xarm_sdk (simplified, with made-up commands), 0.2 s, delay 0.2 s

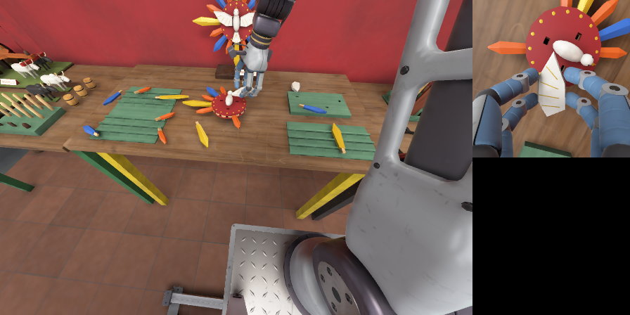R 834 220 967, 3 24 -97, 89 44 14, 29, tips 18 -22 147, 18 23 147, -18 25 148, -18 -25 148. Base. Camera 306 197 1299, 56 6 -83, 10 -100 0
arm.set_servo_cartesian([833.9, 219.5, 966.8, 171.7, -11.4, 118.2])
arm.set_gripper_position(199)
arm.move_thumb(18.4, -22.1, 147.1)
arm.move_index(18.4, 23.4, 147.0)
arm.move_middle(-18.4, 24.7, 148.0)
arm.move_ring(-18.4, -24.9, 147.8)
base.move(0.0, 0.0, 0.0)

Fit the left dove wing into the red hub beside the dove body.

arm.set_servo_cartesian([854.0, 303.4, 962.2, 178.1, -12.5, 77.4])
arm.set_gripper_position(200)
arm.move_index(18.4, 24.1, 146.5)
arm.move_middle(-18.4, 15.3, 145.7)
arm.move_ring(-18.4, -15.3, 145.6)
base.move(0.0, 0.2, 0.0)
